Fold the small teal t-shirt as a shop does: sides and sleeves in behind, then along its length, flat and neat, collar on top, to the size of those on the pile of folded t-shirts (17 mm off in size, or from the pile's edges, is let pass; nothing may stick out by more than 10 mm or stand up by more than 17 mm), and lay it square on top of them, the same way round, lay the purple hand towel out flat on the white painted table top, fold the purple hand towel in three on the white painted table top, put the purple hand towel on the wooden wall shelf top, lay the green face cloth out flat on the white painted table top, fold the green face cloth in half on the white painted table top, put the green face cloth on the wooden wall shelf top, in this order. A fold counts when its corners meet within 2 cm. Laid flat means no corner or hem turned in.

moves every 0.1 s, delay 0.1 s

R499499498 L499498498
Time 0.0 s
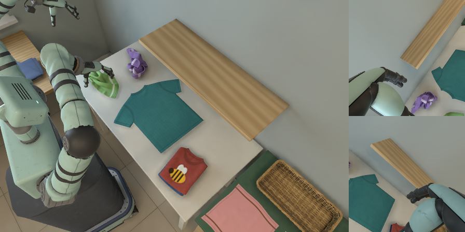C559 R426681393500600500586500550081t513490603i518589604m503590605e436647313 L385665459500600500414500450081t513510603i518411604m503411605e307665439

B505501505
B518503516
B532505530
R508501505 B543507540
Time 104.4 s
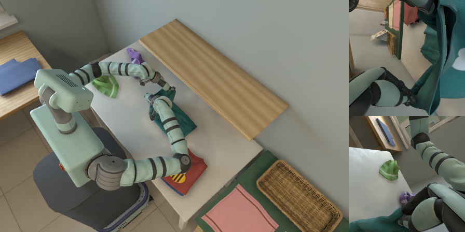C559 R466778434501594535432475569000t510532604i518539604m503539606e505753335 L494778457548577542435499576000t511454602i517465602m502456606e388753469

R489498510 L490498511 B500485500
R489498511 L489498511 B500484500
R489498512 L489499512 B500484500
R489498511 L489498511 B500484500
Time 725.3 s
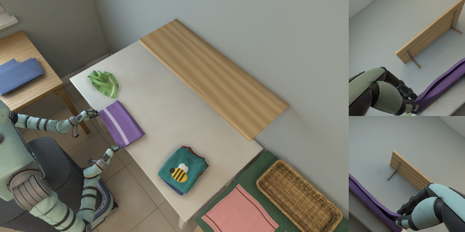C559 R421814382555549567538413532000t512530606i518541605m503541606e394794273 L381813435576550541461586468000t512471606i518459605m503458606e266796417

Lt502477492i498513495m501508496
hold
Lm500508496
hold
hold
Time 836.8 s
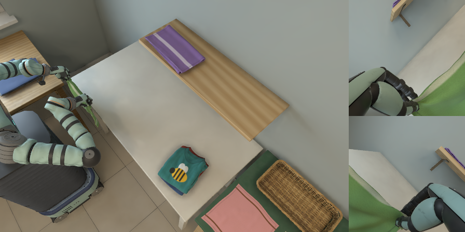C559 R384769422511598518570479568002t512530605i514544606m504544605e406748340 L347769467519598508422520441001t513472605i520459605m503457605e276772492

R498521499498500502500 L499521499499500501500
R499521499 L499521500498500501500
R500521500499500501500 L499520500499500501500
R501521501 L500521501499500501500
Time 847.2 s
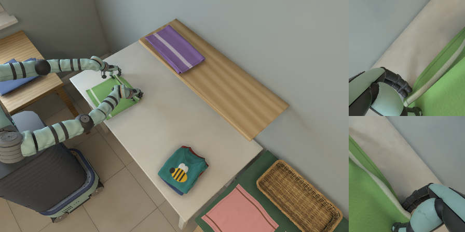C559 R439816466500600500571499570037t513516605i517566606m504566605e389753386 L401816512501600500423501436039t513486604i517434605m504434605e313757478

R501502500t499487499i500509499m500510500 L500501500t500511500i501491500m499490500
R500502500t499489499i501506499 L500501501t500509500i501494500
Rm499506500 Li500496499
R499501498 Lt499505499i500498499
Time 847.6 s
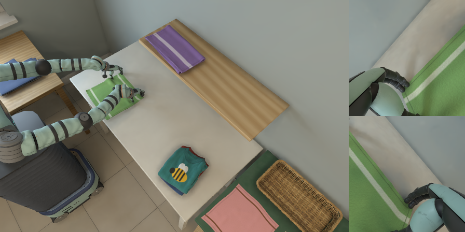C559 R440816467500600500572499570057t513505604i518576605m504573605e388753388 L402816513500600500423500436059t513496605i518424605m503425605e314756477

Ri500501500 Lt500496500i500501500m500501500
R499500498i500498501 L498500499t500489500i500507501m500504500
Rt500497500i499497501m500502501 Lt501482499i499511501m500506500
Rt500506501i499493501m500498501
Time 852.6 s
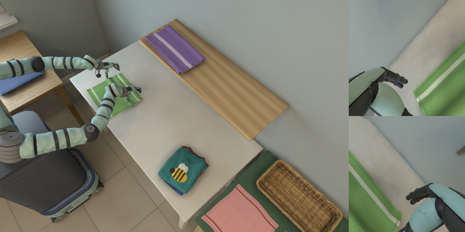C559 R435805464509599508573488567080t512493604i517585605m503586605e398753372 L398806510509599508423512437081t513509604i518414605m503413605e301761487

R488492492501500499500t500506500i500494500m500495500 L490490493t500491501i500504500m500505500
R478488485501501499500t500512500i500488500m500489500 L482484486501500499500t500486501i500510500m500511500
R476490483t500512500i500488500m500488500 L479488484t500486501m500512500
R477495484500501500500t500511500i500489500m500488500e504502485 L479495484t500489500i500506499m500512500
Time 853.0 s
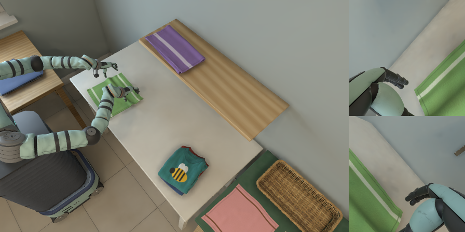C559 R430802460510599509574487566064t513501605i517577605m503579605e400754365 L393802506510599509423513437066t513499605i517422607m503420605e295763490

R478498484t500512500i500488500m500488500e503501487 L480498485499500501500t500490500i500507499m500512500
R479499484499501501500t500513500i500488500m500488500 L480499485t500489500i500510500m500512500
R478499484499501502500t500511500i500488500m500488500 L480499485499500501500t500489500i500511500m500512500
R477499484498501502500t500510500i500488500m500487500 L480499485498500502500t500490500i500512500m500512500
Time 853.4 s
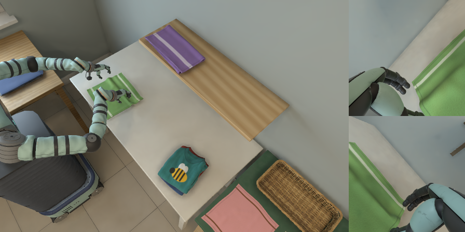C559 R420802453509599508575487565036t513515605i517563605m503564606e402755358 L385801500510599508423513437041t513486605i518432606m503434605e287767492

R477498484t500509500i500494500m500494500 L479499484t500490500i500512500m500511500
R477498483499501502500t500504500i500495500m500494500 L479499484499500501500t500496500m500506500
R477498483499501502500t500504500 L479499484499500502500t500495500i500506500m500504500
R476499483498501501500t501504499i500495499m500496499 L479498484499500502500t500497499i500503499m500502499e488503503
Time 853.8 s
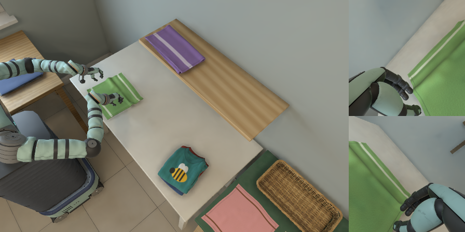C559 R410802446507600507576490564018t513524605i517554606m503554606e402758353 L376801493508599506423510437020t513477605i517444606m503446606e281770492

R477499483498501501500t500502500i500499500m500499500 L479499484499500502500t501491497i500506498m500504498
R478499484e501501492 L480499485t500499500i500501500m500501500
R482499487499500501500m500501500 L484499488499500501500
R487498490499500501500 L489498491499500501500
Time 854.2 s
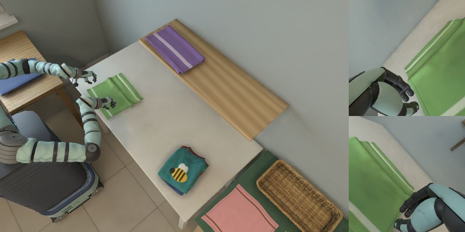C559 R401802439506600505577492564014t513526605i517552606m503552606e402759349 L367801487506600505423508437012t513472604i517448605m503448605e275772493

R493499494 L494499495t500501500
L498499498
hold
hold
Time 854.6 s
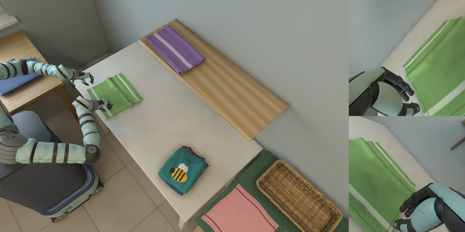C559 R398802437505600505577493564015t513525605i517552606m503553605e402759349 L365801485505600505423507437015t513474604i518447605m503448605e275772492

hold
hold
R500501500 L499501499499500500500
R500505500499500501500 L499505499499500501500
R501509500499501502500 L499510500499500501500
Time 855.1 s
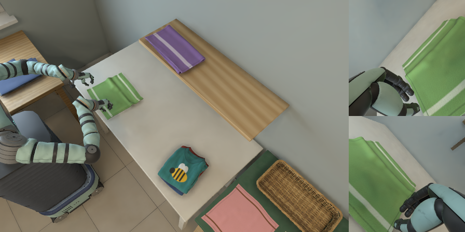C559 R399803437505600504577494564015t513525605i517552606m503553605e401760349 L365803485504600504423506437015t513474604i518447605m503448605e275773492

R501512500499501502500 L500513500499500501500
R501513500499500501500 L500514500499500502500
R501513500499500501500 L499514500499500502500
R502513500498500502500 L499514499498500501500
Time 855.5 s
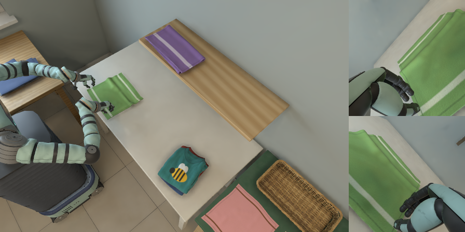C559 R400810437502600502578497563015t513525605i517552606m503553605e400762349 L365809485502600502423503437015t513474604i518447605m503448605e275774491

R502512500 L499513499498500501500
R501510500499500501500 L500510500499500501500
R500507499 L500506500
L499502499
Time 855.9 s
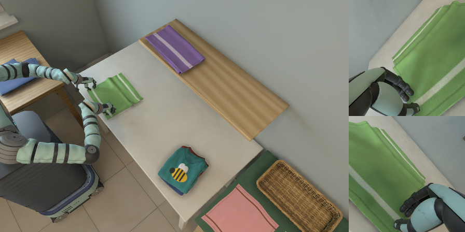C559 R400815438500600500577500563015t513525605i517552606m503553605e399764350 L365815485500600500423500437015t513474604i518447605m503448605e274776490

hold
hold
R500499500
hold
hold
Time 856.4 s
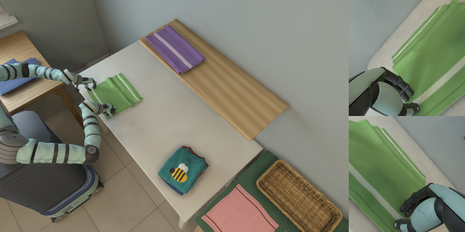C559 R400815438500600500577500563015t513525605i517552606m503553605e399764350 L365815485501600500423500437015t513474604i518447605m503448605e274776490

L500499499
R499500499 L500500499
L499500500
R499500499 L499500500
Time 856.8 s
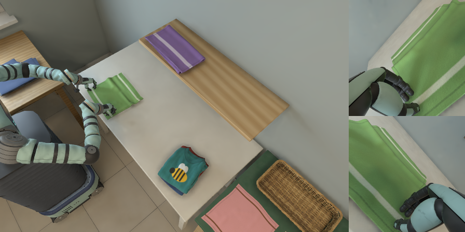C559 R400815438500600500577500563015t513525605i517552606m503553605e399764350 L365815485501600500423500437015t513474604i518447605m503448605e274776490

R499500500 L499500499
R499501500 L499500499
R499501499 L499500499
R499501499i501501500
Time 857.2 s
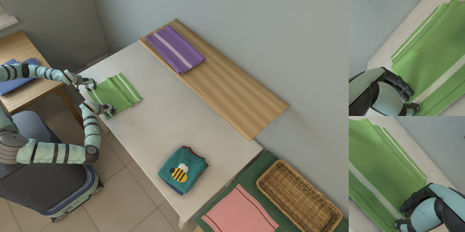C559 R400816438500600500577500563014t513526605i517552606m503553605e399764350 L365816485501600500423500437014t513474604i518447605m503448605e274776489

L500500500i500501500
Rt500501499 L500500500m500499500
Rm501500500
Lm501499500
Ri500501500 L499500499
R498500499 L497500498
R497500497 L496500497
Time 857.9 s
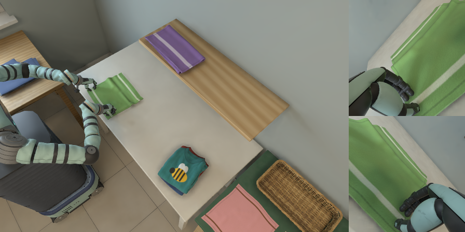C559 R400816438500600500577500563014t513526604i518552605m504553605e399764350 L365816485501600500423500437014t513474604i517447606m504447605e274776489

R496500497t500499501 L495500496m500499500
R496500497m499500500 L494499496i501500499
R495500496500500501500t501503499i500496499m499499500 L494500496
R495500496t501508497i499493498m500497499 L495500496
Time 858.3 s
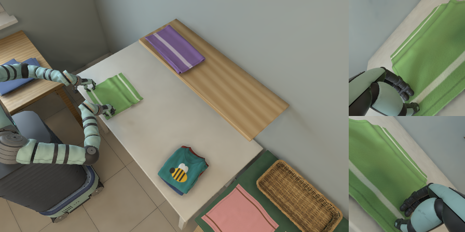C559 R399816437500600500577500563014t512527604i518553605m504553605e399765349 L363816484501600500423501437014t513473604i518447605m504447605e272777489

R496501497t501507498 L495499495t499501501m499500501
R496500497t500503499i500497499 L495499495t500498500i499501500m499501500
R496500496i500499500m500499500 L495500496t501492498i499504499m500503499
R496500496 L495500496t501489496i499507498m500504498
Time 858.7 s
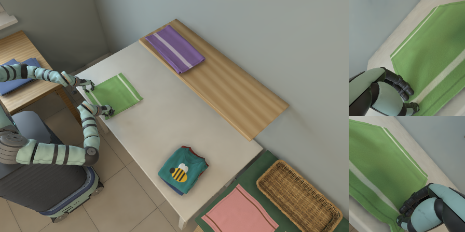C559 R398816436500600500577500563005t513532603i517549604m504551604e398765348 L362816482501600500423501437012t513472604i518447605m503447605e271778489

R496500496t500499500i500500501 L495500496t501494498i500505499m500503499
R497500497t500498501 L495500496t500499500i500501500m500501500
R498500498t500497501i500501500m500500501 Lt500503501i500498501
Lt500503501
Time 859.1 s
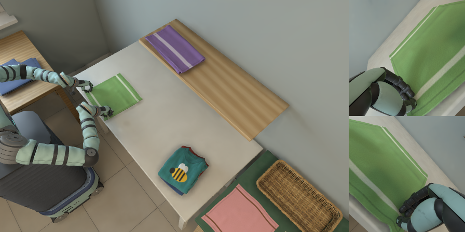C559 R396816435500600500577500563007t513531603i518549605m504551604e398766347 L360816480501600500423501437004t513466603i518451604m503449604e270778489

Lt500503501m500500501
Rt500498501 Lt500503501i500498501
R499500499 L499499500
R499497499 L499496500
R499493499501500499500 L499492499501500500500
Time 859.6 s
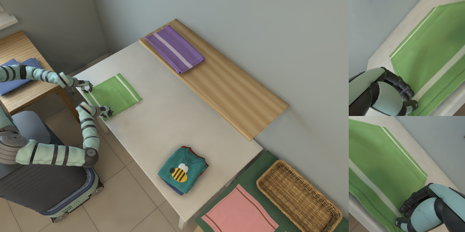C559 R396816434500600500577500563010t513528604i517550605m504551605e398765347 L360816480501600500423500437008t513469604i518449605m503449605e270778489

R498487498503500496500 L498486499502500498500
R498484497504500495500t500498501i500503501m500502500 L497484498503500495500t499504501i500498500m500498500
R498489498503500497500t500498500 L498489498503500496500
L499495499m500499500
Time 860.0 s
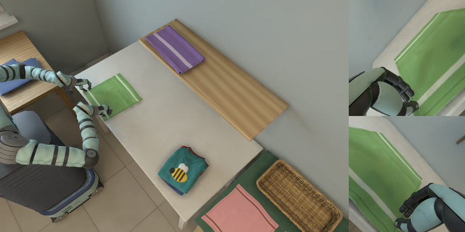C559 R396811434505600505577493563013t513527605i517552605m504552605e399765345 L359811480505600504423506437012t513472604i518448605m503448605e269778489

hold
R500499500 Lt500501500
hold
hold
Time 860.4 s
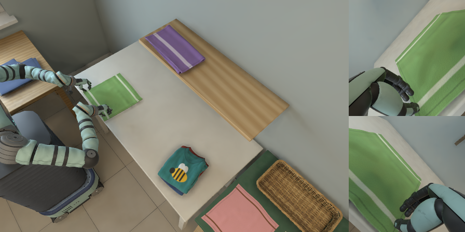C559 R396811434505600505577493563014t513526604i517553606m504553605e399765346 L359811480505600504423506437014t512474605i518447605m503447605e269778489

R496490496505500494500t500494500i500506500m500505500 L495491496504500494500t500505500i500495500m500495500
R493482494510499489500t500489500i500511500m500511500 L491484494508500487500t500511500i500489500m500489500
R491481492512499488500t500484500i500516500m500516500 L489482493510500485500t500516500i500485500m500484500
R490483490512500487500t500482500i500517500m500517500e496505486 L489483492510500486500t500518500i500483500m500483500
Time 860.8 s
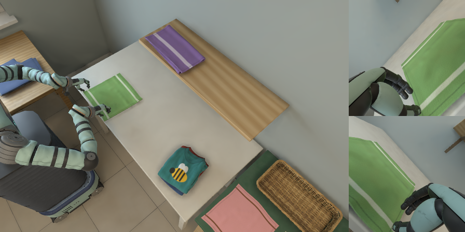C559 R394805432517597517575476562034t513517604i518563606m504563605e398767341 L357806479520597514425524438033t512483605i518438605m503438605e262780488

R491486491512500487500t500485500i500514500m500514500 L490486492510501486500t500515500i500486500m500486500
R492489493512499488500 L490489493510501486500m500491500e482501500
R492491493512499488500 L490491494510501486500
R492491493512499487500 L491491494509501485500
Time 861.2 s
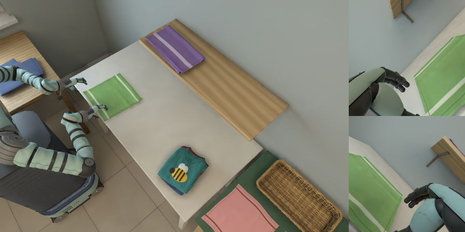C559 R391800430534588534568452556061t513502604i518576606m504576605e395770335 L353800476540588527432548445061t512497605i518424605m503424606e254781488

R492493493511499488500 L491493493509501486500
R492494493511499489500e495505493 L491494493509501487500
R494496495509500491500e497503496 L493496495507500490500
R496498496506500493500 L496498496505500493500
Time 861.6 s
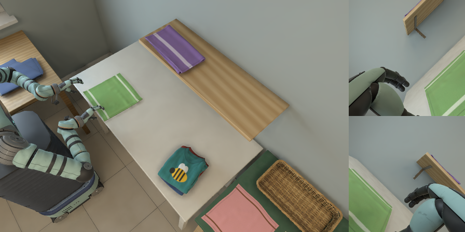C559 R389797427547575547558434548062t513502604i518577606m504577605e393773332 L350797474555575537442566452062t512498605i518424605m503423605e248782485

R498498498 L498499498503500496500
R499499499501500499500
hold
hold
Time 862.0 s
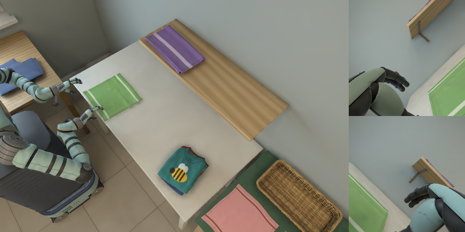C559 R389797427549572549556431546062t513502604i518577606m504577605e393773331 L350797474558572539444569454062t512498605i518424605m503423605e247783485

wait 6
L500499499
hold
hold
hold
R499502500 L499502500
R499507500499500500500 L500507500
R500512501499501500500 L501511501501499501500
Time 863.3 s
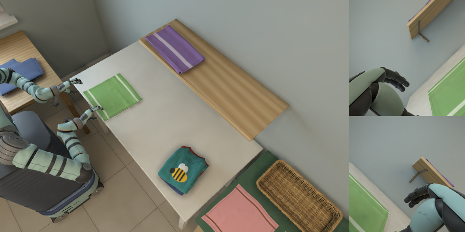C559 R389799427549572549556431546062t513502604i518577606m504577605e392774331 L350799474558572539444569454062t512498605i518424605m503423605e247783484

R500515501498502500500 L501515501501498502500e504503499
R501517501 L501517501501498502500
R501518501498501500500 L501518501501499502500
R501518501498502499500e496505506 L501518501500499502500
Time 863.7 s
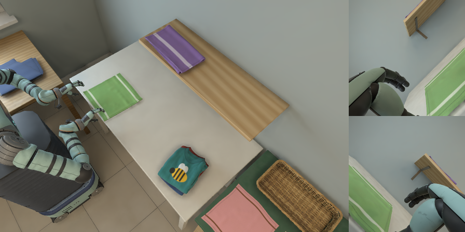C559 R389806428550573546557432547062t513502604i518577606m504577605e390777333 L351806475555573541444568454062t512498605i518424605m503423605e249785483

R501518501498502499500 L502518502500498502500
R501517502 L503518502
R502518502 L502518502500500501500
R502517502 L502517501
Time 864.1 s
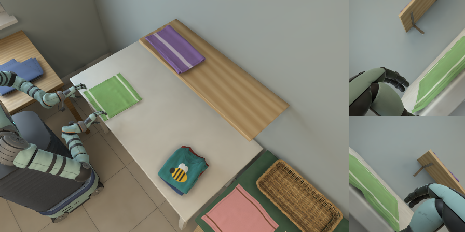C559 R390815429552574543557432547062t513502604i518577606m504577605e388780335 L352815476552574542443567453062t512498605i518424605m503423605e250787480

R501516501 L502516501e505502499
R500513500 L500512500e504501500
R500508500 L499508500e502501499
R499503499 L499504500e501500499
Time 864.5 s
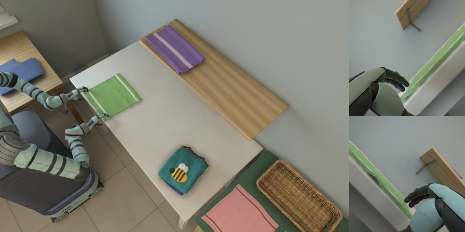C559 R391822429552574543557432547062t513502604i518577606m504577605e386781336 L353822476552574542442567453062t512498605i518424605m503423605e251788480

R499500499
hold
hold
R499499499 L499499499
R498499498 L497499497
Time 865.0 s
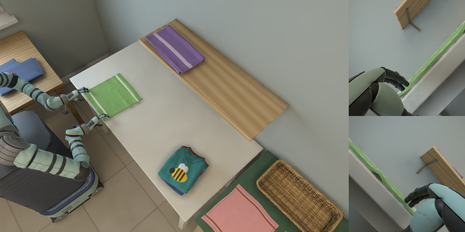C559 R391823429552574543557433547063t513502604i518577606m504577605e386781336 L353823476552574542442567453063t512498605i518423605m503423605e251788480

R496499496i500499499 L495499496
R495499495499500501500 L494498496
R495499495e501499499 L494499495m500502500
R495499495e501500500 L493499495
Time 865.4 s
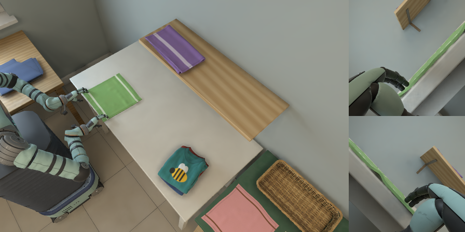C559 R389823428551575542558433547063t513502604i518577605m504578605e386781335 L351823475552574542442567453063t512498605i518423605m503423605e250788479

R495499496e499501499 L493499495
R495499496m500498499 L494499495501499500500m500501499
R495499495 L494499495
R495499495i500499501 L494499495
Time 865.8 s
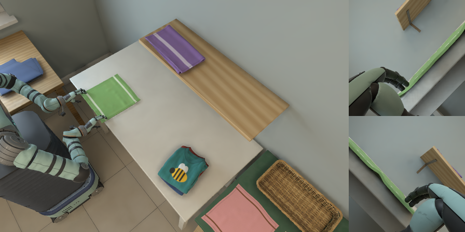C559 R387823426551575542558433548063t513502604i518577605m504577605e385782334 L348823473552574543443567453063t512498605i518423605m503423605e248789477

R496499496m500498500 L495499496m500501500
R498499497i500498501 L496499497i500502501
hold
hold
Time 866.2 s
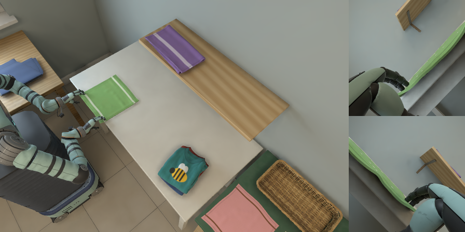C559 R386823425551575542558433548063t513502604i518577605m504577605e385782333 L347823471552574543443567453063t512498605i518423606m503423605e246789477

Rm500499501 Li500502500
hold
R499499499 L499499499m501501501
R498500498500501500500 L498499498
R497500498i500497500m499498500 L496499497
R497499498 L495499496499500501500
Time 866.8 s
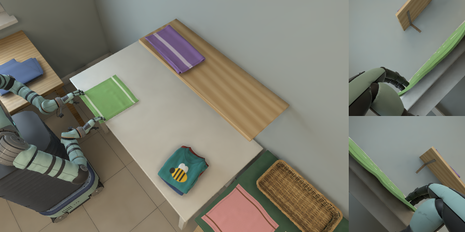C559 R385823424552574542558433547063t513502604i518577606m503578606e384783332 L346823471552574543443567453063t512498605i518423606m504423606e246789476

R497499497 L495499497
R497500498 L497499498i500502500m499502500
R498500499m500498500
hold
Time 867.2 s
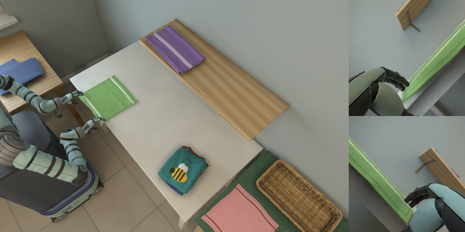C559 R385823423552574542558433547063t513502604i518577605m503577605e384783332 L345823470551575542442567453062t512498605i518424606m504423606e245789476

hold
Rm501498500 Li500502500
Li500501499m500501499
hold
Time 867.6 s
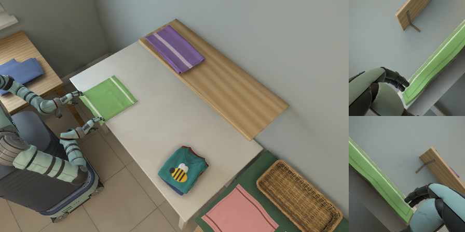C559 R385823423552574542558433547063t513502604i518577605m503577605e384783332 L345823470551575542442567453062t512498605i518424605m503424605e245789476

hold
Rm500497500 Li500501500
R499499500500500500500
R499497500501500499500 L499496500501501499500i500501501
R500494500502500498500 L499494500502501497500
R499493499504499496500 L500493499503501494500i500500501e501499502
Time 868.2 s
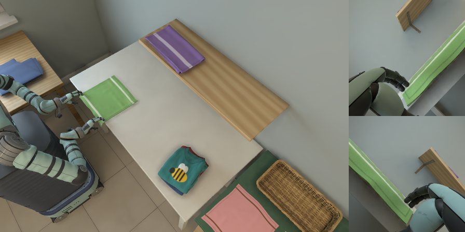C559 R385822424553573543557432546061t513502604i518575605m503575605e383783332 L345822470553573543443568454062t512498605i518424605m503424605e244789476

R499493499506499494500i500501500m500501500 L500494499505501493500m500499501e502499502
Ri500502500m500502500 Li500499500
L499498500501500498500
R499499499500500499500
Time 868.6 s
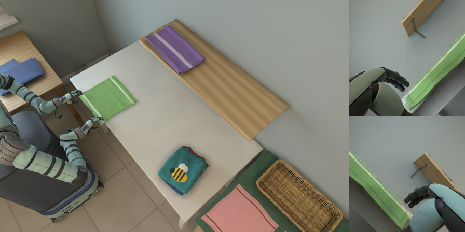C559 R385820424556568547553426543062t513502604i518576606m503576605e383784331 L345820470558567546448574458062t512498605i518424606m503423606e245789477

hold
hold
R500497500505499495500t500504500i500498500m500497500 L500497500504500495500t500498500i500503500m500503500
R500496500510498491500t500506500i500496500m500495500e499501503 L500496500508501489500t500496500i500504500m500505500
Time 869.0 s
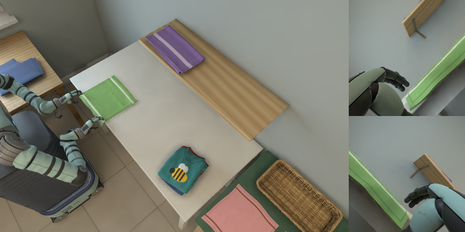C559 R385820424559564550550423541061t513502604i518576606m503576605e383784331 L345820470560564547450577460062t512498605i518424605m503424606e245789476

R500496499511497489500 L500497501509502487500i500504500
R500497499511497489500i500496500m500497500 L500498502508502487500t500496500i500504500m500504500
R500498500511498489500t500505500 L500499501509502487500t500499500i500501500m500501500
R500498500511498488500t500501500i500499500 L501498501509502487500t500494500i500504500m500503499
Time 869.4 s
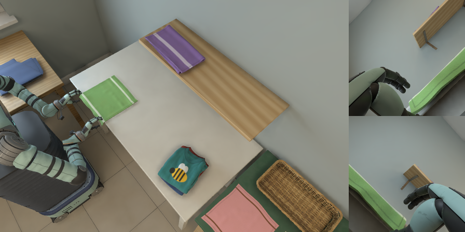C559 R385818424566544561534410528051t513508604i518571606m503571605e381786333 L346819471573544553466590472053t513494605i518429605m503429606e246791474

R500499499510498488500i500499500 L501498501509502488500t501500500i500501500m500501500
R500499499509499489500 L501498501509502488500t500494500i500505500m500503500
R500498500508499492500 L501498501507501491500t500501500i500499500m500499500
R500498500506499494500 L500498501504501494500m500499500
